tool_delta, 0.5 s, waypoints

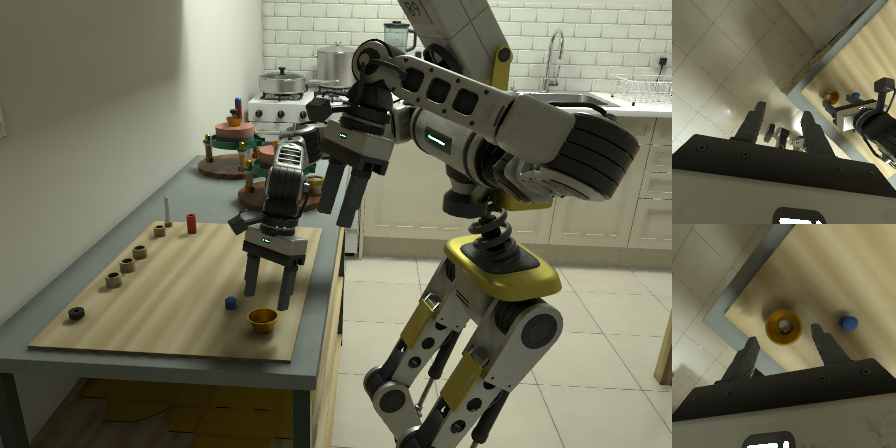R -117 504 907, -16 97 -21, -80 0 60, 73. L 5 280 754, -27 95 -14, -46 0 89, 50. Base. Camera 575, 1 37 93, 100 -2 0

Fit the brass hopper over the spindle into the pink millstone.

R503500536500500499500 L500500500 B500500500
